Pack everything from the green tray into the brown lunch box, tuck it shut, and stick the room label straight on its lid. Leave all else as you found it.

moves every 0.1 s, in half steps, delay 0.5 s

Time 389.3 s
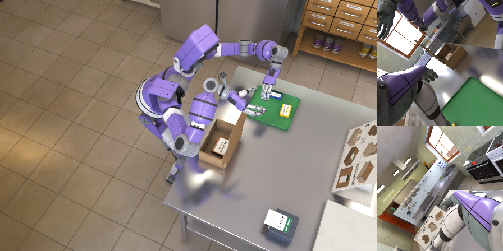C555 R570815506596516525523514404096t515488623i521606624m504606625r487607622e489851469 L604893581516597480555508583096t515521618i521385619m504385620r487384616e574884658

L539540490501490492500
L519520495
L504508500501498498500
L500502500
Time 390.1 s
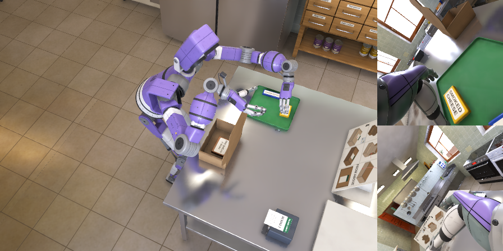C555 R570815506596516525523514404096t515488623i521606624m504606625r487607622e489851469 L629915577528595487541501591096t515521618i521385619m504385620r487384616e575888649

L504524500500496500500t500494503i500506503m500505503r500504503
L504524502i500503502m499500500r500504502
L502522501500496500500t500494501i500504501m500501500
L502520501t500498501i500502501m500502501r500502501
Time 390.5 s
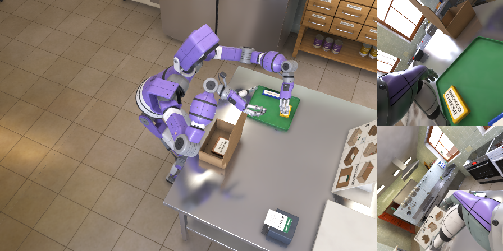C555 R570815506596516525523514404096t515488623i521606624m504606625r487607622e489851469 L629916577528595488540500592096t515520619i521387620m504387622r487387618e575889649

L503516499501498498500t500496501i500503501m500503501
L503518499t500490503i500503501m500504501
L500526500t500501500i500498499m500501500
L500532500
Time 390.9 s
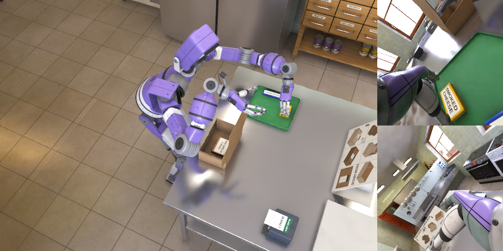C555 R570815506596516525523514404096t515488623i521606624m504606625r487607622e489851469 L630921577528595488538500593096t515513622i521392623m504391624r487392621e574890649

L500532500m500499500
L500522500
hold
hold
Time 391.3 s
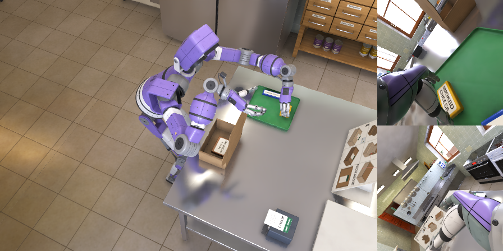C555 R570815506596516525523514404096t515488623i521606624m504606625r487607622e489851469 L631924577529595489537500593096t515508624i521397625m504394625r487393622e574892649

Li501496499
Li501495498
Lt500496501i500503500m500506500r500505500
hold
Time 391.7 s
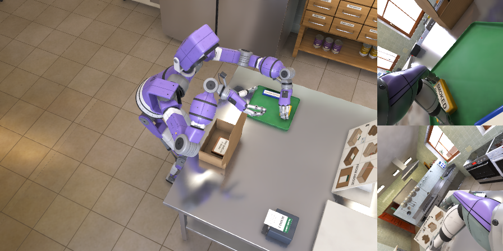C555 R570815506596516525523514404096t515488623i521606624m504606625r487607622e489851469 L630930577529595489537500593096t515512623i521398625m504394625r487393622e572894649

Li500502500m500506500r500504500
Lt500495500i501495498m500506500r500504500
Lt500494500m500506500r500504500
Lt500499500m500505500r500504500
Lm500505500r500504500
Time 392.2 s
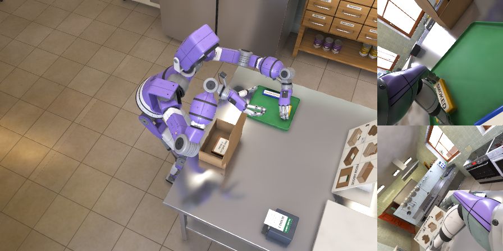C555 R570815506596516525523514404096t515488623i521606624m504606625r487607622e489851469 L630930577529595489537500593096t515512623i521396625m504394625r487393622e572895649

Li500496499m500505501r500504500
Lm500505501r500504500
Lt500493501i500498499m500501500
Lt500484502i500505501m500502499
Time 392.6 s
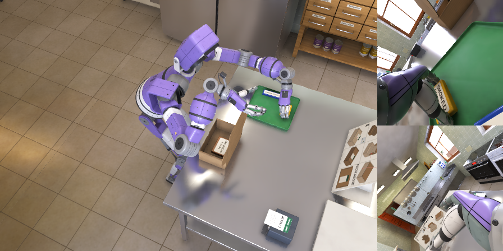C555 R570815506596516525523514404096t515488623i521606624m504606625r487607622e489851469 L630930577529595489537500593088t515505624i521401626m504404625r487401622e572895649

Lt501477502i500510502m500504499
L500494500t500479502i500510503m500509500
L502484501499498502500t500482501m501514499r500504500
L502466501
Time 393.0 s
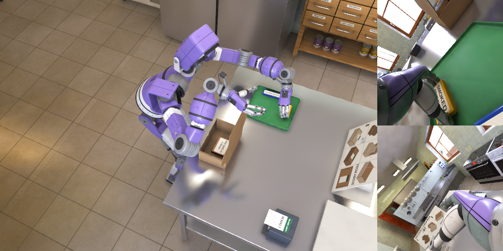C555 R570815506596516525523514404096t515488623i521606624m504606625r487607622e489851469 L630930577529595489537500593089t515507624i521398625m504409626r488406622e572895649

L502446501t499482500r500505500
L500438500m500512499
L500444500
L500460500
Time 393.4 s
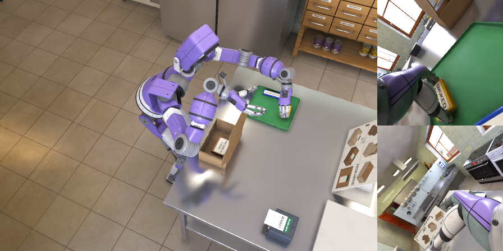C555 R570815506596516525523514404096t515488623i521606624m504606625r487607622e489851469 L630930577529595489537500593081t516500625i521403626m504405625r487406622e572894649

L500482500
hold
Lt498480501i500504501
hold
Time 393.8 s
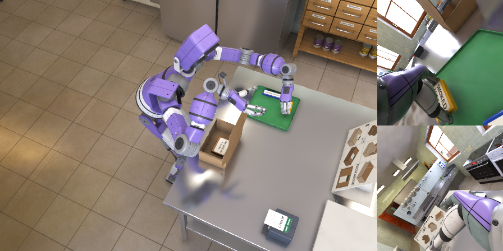C555 R570815506596516525523514404096t515488623i521606624m504606625r487607622e489851469 L631921578529595489536500593081t516501625i521403627m504407625r487408622e574891649

L485494505501500503500
L458482513502500505500
L431468519503500508500e487494547
L415462523505502509500e486488553
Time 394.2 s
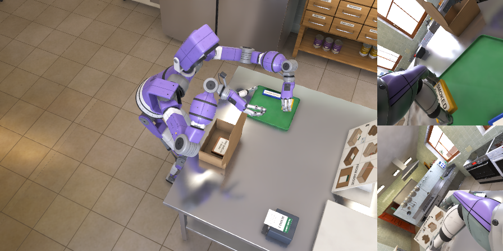C555 R570815506596516525523514404096t515488623i521606624m504606625r487607622e489851469 L631915578529595489536500593081t516501625i521403627m503407625r487408621e575889649

L406460523506504511500
L400462521505504513500
L402464515504506512500
L400466510503508514500
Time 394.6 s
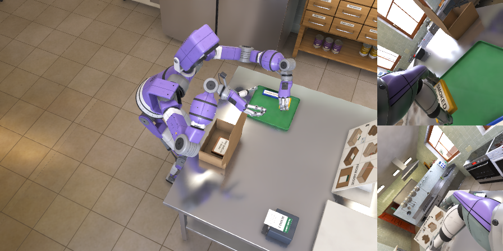C555 R570815506596516525523514404096t515488623i521606624m504606625r487607622e489851469 L625913579526596490536500593082t515501625i521403627m503407625r487408621e574889651

L397468502503512514500
L396470493503516514500
L400478480499520513500
L401486467496524514500
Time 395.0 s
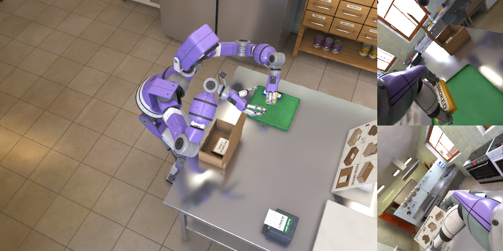C555 R570815506596516525523514404096t515488623i521606624m504606625r487607622e489851469 L605905584520598493538499593082t515501625i521403627m503407625r487408621e571887662

L405494452495528513500
L415500438494530510500
L422504428492526508500
L428504422493518501500t498481501i499504501m501511500r501504500
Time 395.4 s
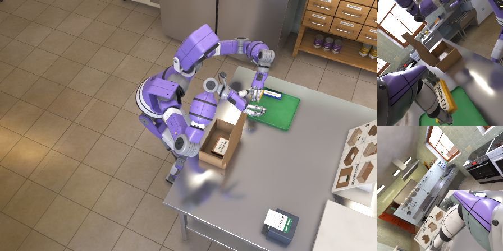C555 R570815506596516525523514404096t515488623i521606624m504606625r487607622e489851469 L583899583511599493546501589082t515501625i521403627m503407625r487408621e569886666

L433502416493510497500
L437502413493502495500
L440502410495496491500m501512499r501501501
L444500407496490490500
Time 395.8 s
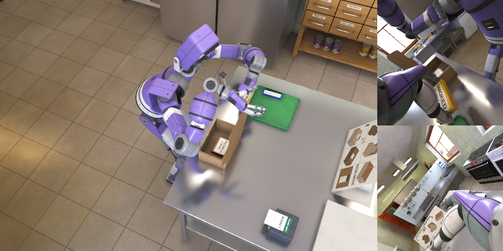C555 R570815506596516525523514404096t515488623i521606624m504606625r487607622e489851469 L564898572501599488563508577082t515501625i521403627m503407625r487408621e572890657

L447498404496486488500
L448500402497484486500r500503500
L450500403496480483500
L452498402496476483500
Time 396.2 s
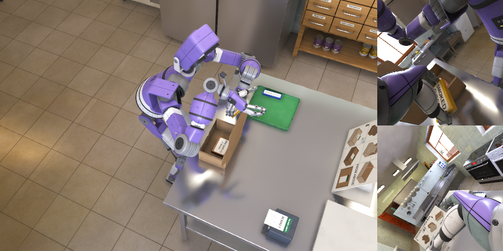C555 R570815506596516525522514404096t515488623i521606624m504606625r487607622e489851469 L550899554503599484567510573082t514501625i520403627m504407626r488409621e575893640

L461498412497478486500
L468498426497482486500t500481501r500501500
L480498450498486490500
L491500479
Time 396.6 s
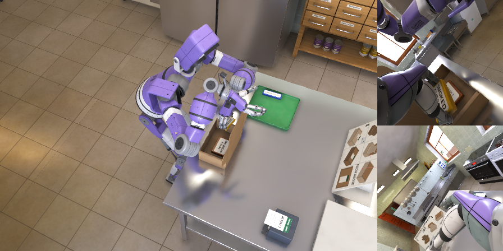C555 R570815506596516525522514404096t515488623i521606624m504606625r487607622e489851469 L539899534514598484560504580082t514501625i520403627m504407626r488409622e575892619

L500500496
L502500501498500499500
Lt501481501r500502500
hold
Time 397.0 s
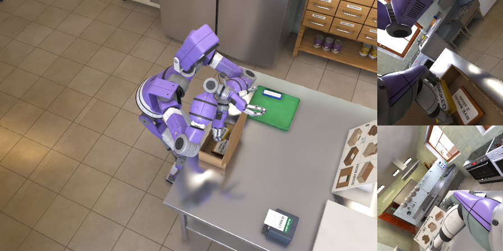C555 R570815506596516525522514404096t515488623i521606624m504606625r487607622e489851469 L532898516526595486549500587082t514501625i520403627m504407626r488409622e571886598

L500516500
L502544501
L502572501i500503501r500500501
L500588500
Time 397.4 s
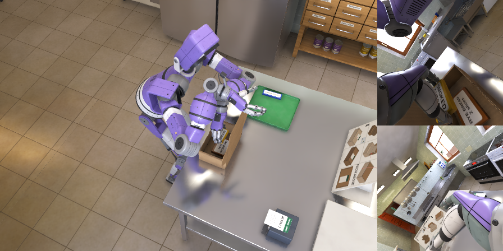C555 R570815506596516525523514404096t515488623i521606624m504606625r487607622e489851469 L531898515527595486547500588082t514501625i520403627m504407626r488409622e570886595

L500588500r500502500
L500576500
L500554500
L500538500
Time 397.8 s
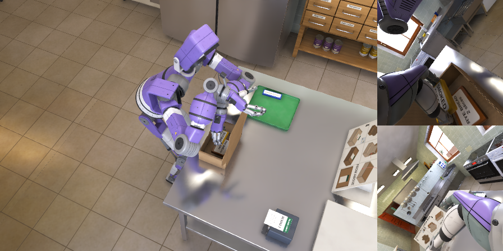C555 R570815506596516525523514404096t515488623i521606624m504606625r487607622e489851469 L531905515528595486547500588082t515501625i520403627m504407626r488410622e569888597

L500522500r500501500
hold
hold
Lt500485501i500502500m500509499
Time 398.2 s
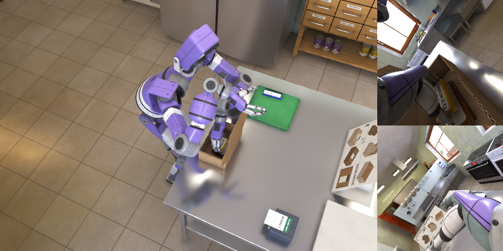C555 R570815506596516525523514404096t515488623i521606624m504606625r487607622e489851469 L532920515528595486547500588082t515501625i521403627m504407626r488410622e567898602

Lt500495501i500501500m500503500r500501500
Lt500501500i500499500m500499500r500499500
Lt500501500m500498500r500498500
Lt500501500i500497499m500498500r500497500
Lt500502500i500497499m500498500r500497500
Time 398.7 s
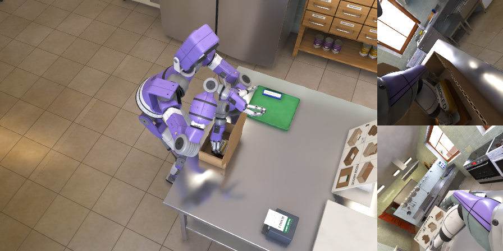C555 R570815506596516525523514404096t515488623i521606624m504606625r487607622e489851469 L531925515527595485547500588083t515502625i521402627m504407626r488410622e566901604

Lt500503500i500495498m500496500r500496500
Li500494497
Li500493497
Li501493496
L500496500i501493496
L500468500t500501500i501498499m500496500r500496500
L500436500t500502500r500492500e514462482
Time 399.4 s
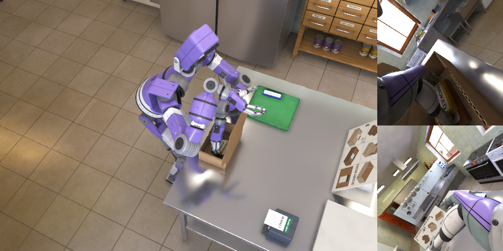C555 R570815506596516525523514404096t515488623i521606624m504606625r487607622e489851469 L531925515527595485547500588089t515506624i520401626m504403626r487406622e566901604

L500410500i500502502e518448473
L500400504i500502501m500498499e518444473
L505408524500504506500i500503501
L512424548499510513500t500501500
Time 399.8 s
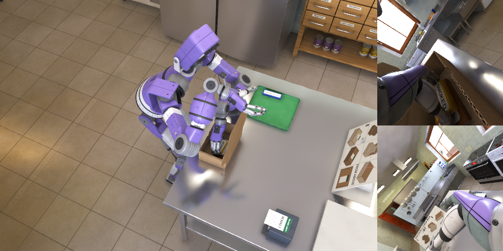C555 R570815506596516525523514404096t515488623i521606624m504606625r487607622e489851469 L531925515527595486547500588095t515507624i521395623m504401626r487404622e566901604

L521460578501516518500
L526488598501520522500
L533502607501518524500
L538504605500514522500
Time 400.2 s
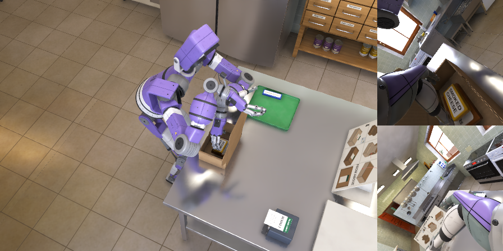C555 R570815506596516525523514404096t515488623i521606624m504606625r487607622e489851469 L532909516527595485547500588096t515509624i521395624m504397626r487396622e569892599

L546504602502506516500
L554504599502500510500
L563504594505492504500
L568502587504486500500
